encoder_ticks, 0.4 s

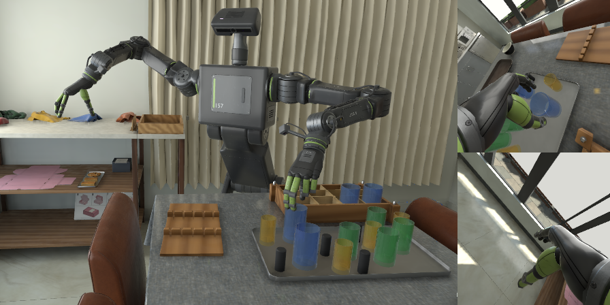R joints 31 120 -37 119 77 -55 63, 355 -524 1007, 0 0 -100, 78 -63 0, 96, tips 15 -12 123, 21 106 124, 4 106 125, -13 107 122, -28 104 102. L joints 80 74 -90 104 68 -47 29, 506 358 870, 0 0 -100, -99 16 0, 70, tips 15 -4 125, 24 -89 126, 6 -89 125, -10 -40 66, -21 -39 60. Torso joints 375. Base. Camera 1437 520 1219, -91 -35 -24, -37 93 4
2401,3408,1627,3405,2929,1426,2767,96,15,-12,123,21,106,124,4,106,125,-13,107,122,-28,104,102,2956,2889,1021,3229,2819,1514,2377,70,15,-4,125,24,-89,126,6,-89,125,-10,-40,66,-21,-39,60,375,0,0,2048

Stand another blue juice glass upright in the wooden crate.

2401,3408,1627,3405,2929,1427,2767,96,15,-12,123,21,106,124,4,106,125,-13,107,122,-28,104,102,2924,2883,1012,3220,2789,1548,2394,71,15,-3,125,24,-90,126,6,-90,125,-10,-40,66,-21,-39,60,375,0,0,2048
